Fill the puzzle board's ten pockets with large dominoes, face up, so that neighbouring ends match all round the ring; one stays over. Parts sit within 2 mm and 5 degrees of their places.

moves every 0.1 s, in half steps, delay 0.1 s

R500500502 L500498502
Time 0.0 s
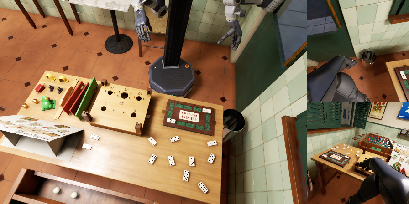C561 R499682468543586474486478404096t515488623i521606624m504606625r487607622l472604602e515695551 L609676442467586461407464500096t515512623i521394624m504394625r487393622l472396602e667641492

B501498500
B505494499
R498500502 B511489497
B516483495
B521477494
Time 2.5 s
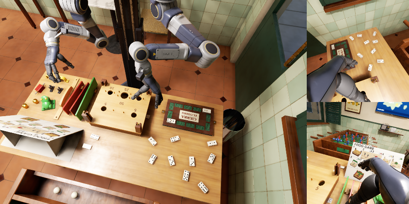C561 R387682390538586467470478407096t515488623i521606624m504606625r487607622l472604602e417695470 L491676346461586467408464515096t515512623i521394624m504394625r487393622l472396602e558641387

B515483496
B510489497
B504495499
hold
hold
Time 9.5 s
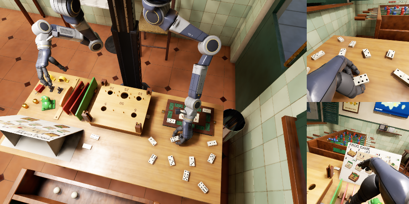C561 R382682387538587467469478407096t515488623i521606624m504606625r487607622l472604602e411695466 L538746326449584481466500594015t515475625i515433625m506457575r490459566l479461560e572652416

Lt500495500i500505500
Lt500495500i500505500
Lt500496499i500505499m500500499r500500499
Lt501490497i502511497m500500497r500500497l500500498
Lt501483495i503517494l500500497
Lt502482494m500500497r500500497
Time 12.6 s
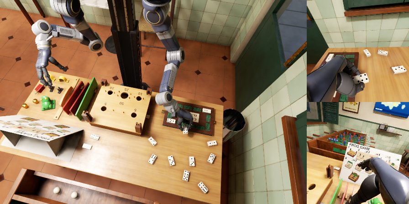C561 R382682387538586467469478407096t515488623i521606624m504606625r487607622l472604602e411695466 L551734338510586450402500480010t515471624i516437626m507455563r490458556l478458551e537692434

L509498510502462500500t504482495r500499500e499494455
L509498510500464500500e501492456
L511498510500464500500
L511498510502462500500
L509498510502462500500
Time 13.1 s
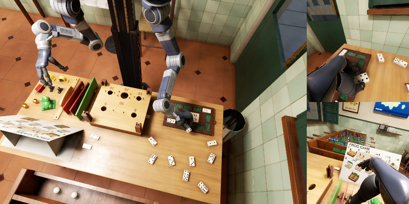C561 R382682387538586467469478407096t515488623i521606624m504606625r487607622l472604602e412695466 L555734341528586458417500444010t517471624i516437626m507455563r490457556l478458551e536689420

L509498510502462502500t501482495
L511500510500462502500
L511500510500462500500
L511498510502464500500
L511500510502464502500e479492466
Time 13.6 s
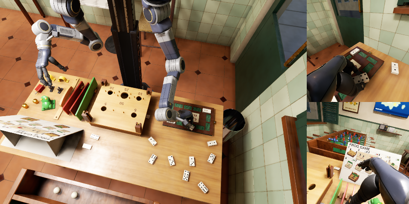C561 R382682387538586467469478407096t515488623i521606624m504606625r487607622l472604602e412695466 L558734343539587470440500420010t517471625i516437626m507455563r490457556l478458551e535687412

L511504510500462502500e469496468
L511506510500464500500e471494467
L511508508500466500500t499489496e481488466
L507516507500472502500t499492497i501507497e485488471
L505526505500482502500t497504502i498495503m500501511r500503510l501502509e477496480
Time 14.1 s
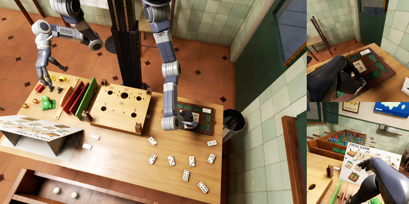C561 R381682387538586467469478407096t515488623i521606624m504606625r487607622l472604602e412695466 L561736346546588487473500404000t517459622i518449622m507455563r490457556l478458551e528684401

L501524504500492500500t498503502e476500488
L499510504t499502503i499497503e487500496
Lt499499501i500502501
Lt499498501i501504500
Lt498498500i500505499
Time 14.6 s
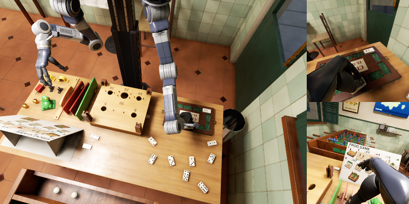C561 R381682387538586467469478408096t515488623i521606624m504606625r487607622l472604602e412695466 L561740347547588490479499402000t517460624i516445626m507456574r490460566l479461560e525684400

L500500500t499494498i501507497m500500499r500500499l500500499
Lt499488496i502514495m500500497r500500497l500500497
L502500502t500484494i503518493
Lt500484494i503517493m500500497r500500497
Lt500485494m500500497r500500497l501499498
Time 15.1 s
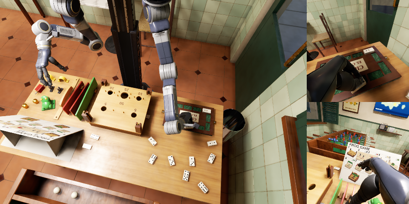C561 R381682387538586467469478407096t515488623i521606624m504606625r487607622l472604602e412695466 L561740347547588490479500402000t517457624i517448626m507456572r490460564l479460557e525684400

Lt499492496i498510495m500500497l501499498
L500498502t499496497i498506497l500500498
L500490502t498505499i497498499m500500501r500500501l501500500
L500486500498498500500t498518500i498483501m500500504r500499503l501501503
L494490497498492498500t498525501i498476501m500500506r500500504l501502503e476496486
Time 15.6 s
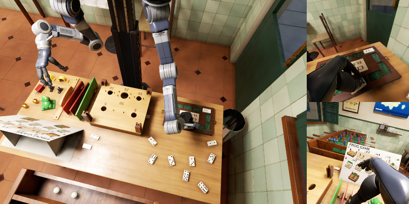C561 R382682387538586467469478407096t515488623i521606624m504606625r487607622l472604602e412695466 L561739347547588489479499402000t516460623i518447625m507456569r490460561l479460555e525684400

L489496494501488496500t499521501i498479501r500499503l500501503e452494472
L485498491501488496500t500511500r500500502e439490465
L485502495500490498500e440488470
L488504502500494498500r500500501l500500501e464490484
Li500500499e489496494
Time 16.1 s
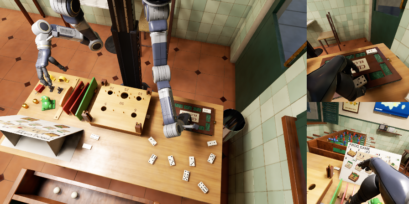C561 R381682387538587467469478407096t515488623i521606624m504606625r487607622l472604602e412695467 L558738345549587494488500401028t515483624i515424626m507456574r490460565l479461559e512682393

Lt500499500
Li500501500
Lt500499501
hold
L500502500t500496501i499506500
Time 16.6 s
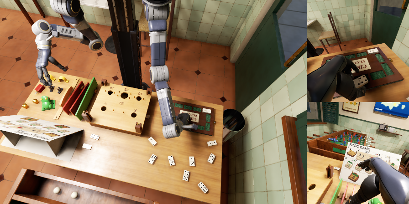C561 R381682387538586467469478407096t515488623i521606624m504606625r487607622l472604602e412695467 L558739345550586494489500401027t515482624i515425626m507456574r490460566l479461560e512682393

L500512500t500495500i499507500e484492487
L498520500500500502500t500495500i500507500e470488483
L496518499t500495500i500507500e474490484
L498508500t500495500i500507500e486492489
L498502502t500495500i500507500
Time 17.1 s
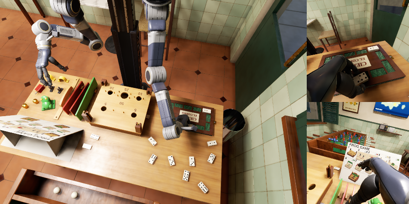C561 R381682387538586467469478407096t515488623i521606624m504606625r487607622l472604602e412695466 L558743345549587494489500401015t515475625i515434626m507456574r490460566l479461560e507680390

Lt500495500i501508500
Lt500497499i501505499
Lt501491498i502510497m500500498r500500499l500499499
Lt502484495i503515494m500500497r500500497l500500497
L502500502t502481494i503517493l501500497
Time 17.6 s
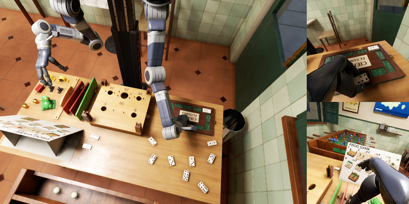C561 R381682387538586467469478407096t515488623i521606624m504606625r487607622l472604602e412695466 L558743345549587494489500401012t515474625i516438626m507456573r490460565l479461559e507680390

L502498502t502480494i503518493m500500497r500500497l501500497
L500492502m500500497r500500497l501499497
L501486504500502502500t502482495m500500497
L508488512501510506500m500500497r500500497l500500498
L513490516502520511500m500500497r500500497l500500498
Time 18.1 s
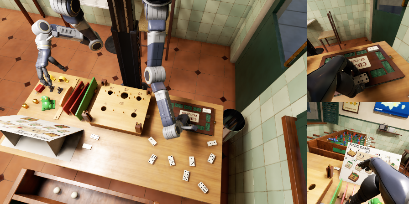C561 R381682387538586467469478407096t515488623i521606624m504606625r487607622l472604602e412695466 L559741346547588493486500401010t515473624i517438626m507456568r490460560l479460554e506682393

L515494517502522511500
L514496514501520508500m500500497r500499498l500499498
L509498510
hold
L500500502500500500500t503481495m500499498r499499499l500499499
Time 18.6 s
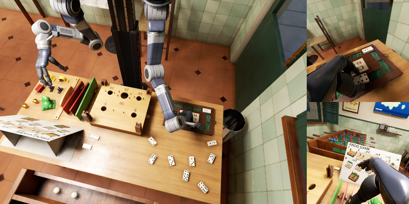C561 R381682387538586467469478407096t515488623i521606624m504606625r487607622l472604602e412695466 L561740348540591488472499404010t515473624i517438626m507456565r491459558l479459552e506686399

hold
L500500502500498500500
L500504502502492502500r500499499
L500506500503488505500
L500506500
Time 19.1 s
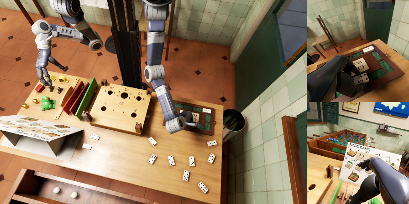C561 R381682387538586467469478407096t515488623i521606624m504606625r487607622l472604602e412695466 L561741348539592491477500403011t515473624i517438626m507455563r490458556l478459551e507685396

L500506500
L500506502498500498500
L500502502
L498502502497500495500
L498502502497500493500t504481495r500499499
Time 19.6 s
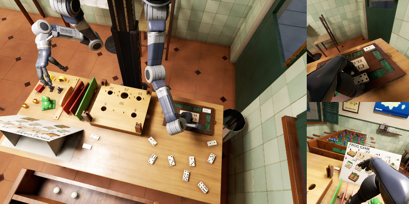C561 R381682387538586467469478407096t515488623i521606624m504606625r487607622l472604602e412695466 L561743348540591491478500402011t515473624i517438626m507455563r490458556l478459551e507684396

hold
hold
L502500502500502500500
L501500504500504500500
L501500504500504500500
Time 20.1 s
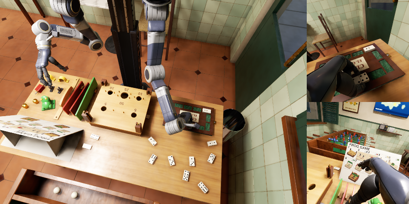C561 R381682387538586467469478407096t515488623i521606624m504606625r487607622l472604602e412695466 L561743348543590489477500403011t517473625i517438626m507455563r490457556l478459551e506685398

hold
hold
L500496502
L500492502
L500490500501500504500
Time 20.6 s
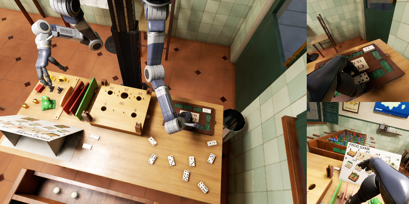C561 R381682387538586467469478407096t515488623i521606624m504606625r487607622l472604602e412695466 L561742348542590489476500403011t517473625i517438626m507455563r490457556l478459551e506686398

L500494500503500509500
L500498502
L500502502
L500504502
L502504502498500498500
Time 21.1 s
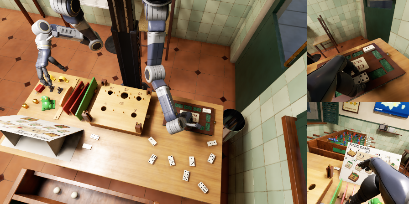C561 R381682387538586467469478407096t515488623i521606624m504606625r487607622l472604602e412695466 L561742348539592490476500403011t517473625i517438626m507455563r490457556l478459551e506685397

L500502502499500496500
L498502502499500494500
hold
hold
hold
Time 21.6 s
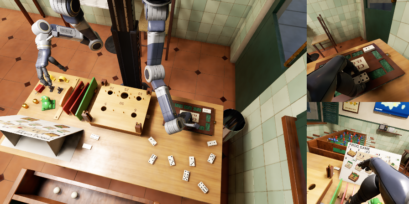C561 R381682387538586467469478407096t515488623i521606624m504606625r487607622l472604602e412695466 L561743348542590489476500403011t517473625i517438626m507455563r490457556l478459551e506685398

hold
L502500502500506500500t501481495
L501500504500510500500
L499500504498508500500
hold
hold
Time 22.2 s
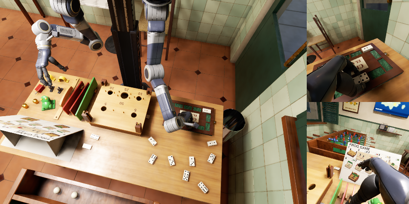C561 R381682387538586467469478407096t515488623i521606624m504606625r487607622l472604602e412695466 L561743348541590487471499404011t517473625i517438626m507455563r490457556l478459551e505687400

Lt500486496i501514496
Lt500495499i500505499
Lt500501500i500499500
L500500502t500502500i500498500
Lt500503500i500496500
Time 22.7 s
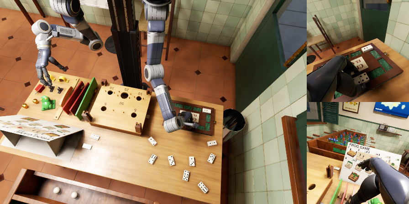C561 R381682387538586467469478407096t515488623i521606624m504606625r487607622l472604602e412695466 L561743348541590487471499404014t517475625i517437626m507455563r490457556l478459551e505687400

Lt500504500i500496500
Lt499510499i499487499m500501505r500502504l500500503
Lt499510499i499486499m500501506l500501503
Lt498509499i499486499m500500506r500502507l501502506
Lt499502500i499492499m499500506l500501504
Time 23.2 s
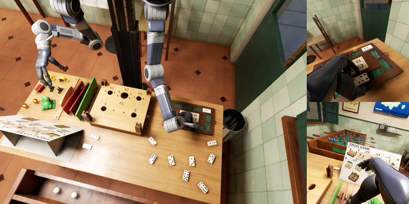C561 R381682387538586467469478407096t515488623i521606624m504606625r487607622l472604602e412695466 L561743348541590487471499404031t516485624i516423625m507456568r490459560l478460554e505687400

Lt499497500i499498500m499501506r500501506l501501505
L500496502t500491500i500505500m500501504r500500503
L500492502t500485499i501513500m500500499r500500499l501500500
L500476498500502500500t500484498i501515499m500500497r500500497l500500497
L500460490500508498500t501487497i501514498m500500497r500500497
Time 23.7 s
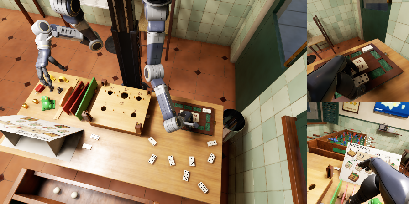C561 R381682387538586467469478407096t515488623i521606624m504606625r487607622l472604602e412695466 L561741348541590487470499405014t515473623i516430624m506456572r490460563l479460557e505687400

L500460476500520498500t500509501i499494501m500500502r500500502l500500502
L500470464498530498500m500500502r500500502l500500502
L499480455498534498500
L500488453499536496500m500500502r500500502l500500501
L500492451497536495500
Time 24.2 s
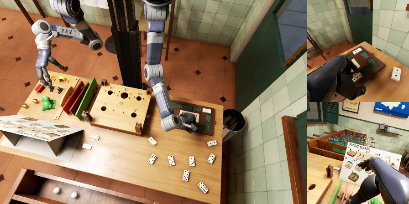C561 R381682387538586467469478407096t515488623i521606624m504606625r487607622l472604602e412695466 L561733337538589475446500416025t515481624i515425625m506457573r490460565l479461558e505687401

L500496451496536497500m500500501
L500498451496538497500
L500498453496538497500
L500498453496536497500
L500498451496536497500
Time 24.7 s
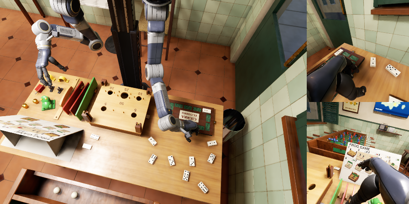C561 R381682387538586467469478407096t515488623i521606624m504606625r487607622l472604602e412695466 L560733323529587461420500439026t515482624i515425625m506457574r490460566l479461559e506688402

L500500451496538497500
L500500451496538499500
L500502453496536499500
L500504451496536499500
L502506452496536499500
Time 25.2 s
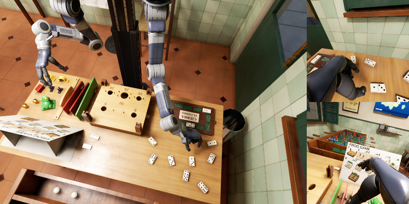C561 R381682387538586467469478407096t515488623i521606624m504606625r487607622l472604602e412695466 L560734310517586452406500467026t515482624i515425625m506457574r490460566l479461559e508688402

L502510452494536499500
L501518456494534499500
L500524462496530499500
L500532474498520500500
L500536488498510502500
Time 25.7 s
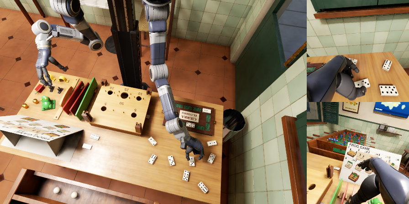C561 R382682387538586467469478407096t515488623i521606624m504606625r487607622l472604602e412695466 L560739297501584446400500498026t515482624i515425625m506457574r490460566l479461559e511687400

L500524498498504502500
hold
hold
hold
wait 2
L497510504t500495500i500505500
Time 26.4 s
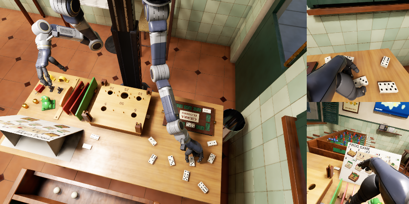C561 R381682387538586467469478407096t515488623i521606624m504606625r487607622l472604602e412695466 L560743296499584445400499501026t515482624i515425625m506457574r490460566l479461559e513686399

L495518505500502498500
L495516503t500495500i500505500
L498510502500500500500t500496500i500505500
Lt500496500i500505500
Lt500496500i500505500
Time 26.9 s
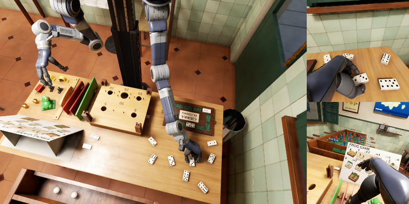C561 R381682387538586467469478407096t515488623i521606624m504606625r487607622l472604602e412695466 L559747296499584446400500501017t516476624i515431626m506457574r490460566l479461559e513686398

Lt499496500i500505500
Lt499496500i500505500
Lt499496500i500506500
Lt500497499i500504499
Lt501490497i502510497m500500498r500500498l500500499
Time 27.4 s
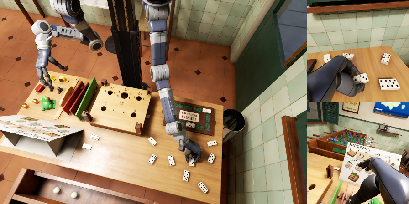C561 R381682387538586467469478407096t515488623i521606624m504606625r487607622l472604602e412695466 L559747296499584446400500501011t515473625i515436626m506457574r490460566l479461559e513686398

Lt502484495i503516494m500500497r500500497l501500497
Lt502482495i503516494m500500497
L501500504t501484496i502514495m500500497r500500497
Lt501490498i501509498m500500497r500500497l501500498
Lt500491498i500507498m500500497l500500498
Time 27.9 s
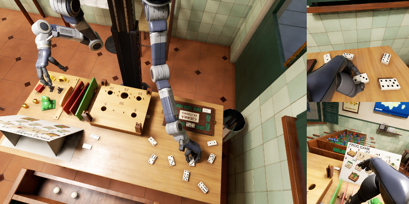C561 R381682387538586467469478407096t515488623i521606624m504606625r487607622l472604602e412695466 L559747296499584446400500501010t516472624i516437625m506457570r490460563l479461556e513686398

Lm500500497r500500497l500500498
Lt500492498m500500497r500500497l500500498
L500490502m500500497l500499498
L500474502
L501456508500506500500m500499498r499499499l500499499
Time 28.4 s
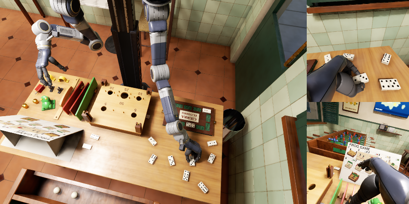C561 R382682387538587467469478407096t515488623i521606624m504606625r487607622l472604602e412695466 L559744296499584446400500501010t516472624i515436625m507456566r491460559l479460553e513686399

L502446525500514500500
L503448541500524500500
L503460553502532500500t500491498i501509498m500499499r500499499l500499499
L505474558502536500500t501489497i502511497
L504482560500538500500t501487497i502513497m500500499r500499499l500499499
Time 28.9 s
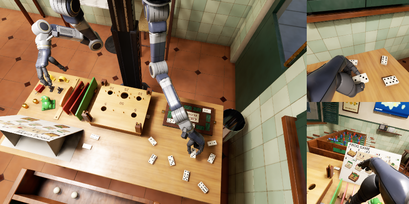C561 R381682387538586467469478407096t515488623i521606624m504606625r487607622l472604602e412695466 L559734306488585448402499521011t515472624i515436625m507455564r490459558l478459552e512692411

L504488560500538498500t501486496i502514495r500499499
L505492558502538498500t501484496i502516495m500500499
L505494558502538500500t501486496i502514495r500499499
L503496557500538500500t501484495i502515495r500499499
L502498559500538500500t501489497i502510497
